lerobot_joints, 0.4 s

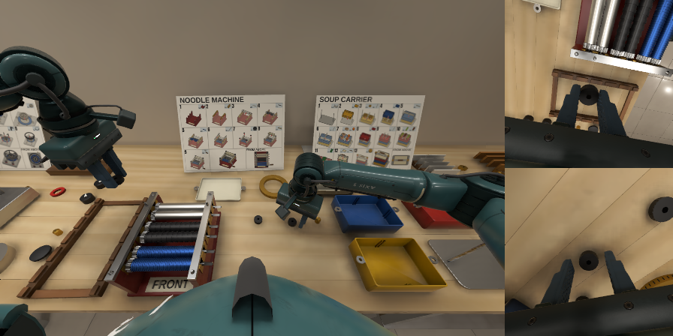R joints 71 39 -86 113 -106 88 -77, 392 -125 26, -1 1 -100, 49 87 0, 44. L joints 120 69 -105 117 -75 97 137, 380 309 222, 0 0 -100, -100 1 0, 25. Torso joints 437. Base. Head 0 42. Camera 113 0 491, 74 0 -67, 0 -100 0
{"right_j1.pos": 70.9, "right_j2.pos": 39.0, "right_j3.pos": -86.2, "right_j4.pos": 112.7, "right_j5.pos": -106.4, "right_j6.pos": 87.8, "right_j7.pos": -76.9, "right_grip.pos": 40, "left_j1.pos": 119.7, "left_j2.pos": 69.2, "left_j3.pos": -105.2, "left_j4.pos": 116.8, "left_j5.pos": -75.1, "left_j6.pos": 97.0, "left_j7.pos": 136.6, "left_grip.pos": 22, "t1.pos": 436.6, "forward.pos": 0.0, "left.pos": 0.0, "turn_left.pos": 0.0, "pan.pos": 0.0, "tilt.pos": 42.0}

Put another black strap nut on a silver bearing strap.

{"right_j1.pos": 70.1, "right_j2.pos": 39.0, "right_j3.pos": -86.7, "right_j4.pos": 112.4, "right_j5.pos": -107.4, "right_j6.pos": 87.0, "right_j7.pos": -77.0, "right_grip.pos": 40, "left_j1.pos": 119.7, "left_j2.pos": 69.2, "left_j3.pos": -105.2, "left_j4.pos": 116.8, "left_j5.pos": -75.1, "left_j6.pos": 97.0, "left_j7.pos": 136.6, "left_grip.pos": 1, "t1.pos": 436.6, "forward.pos": -0.1, "left.pos": 0.0, "turn_left.pos": 0.0, "pan.pos": -0.1, "tilt.pos": 42.0}
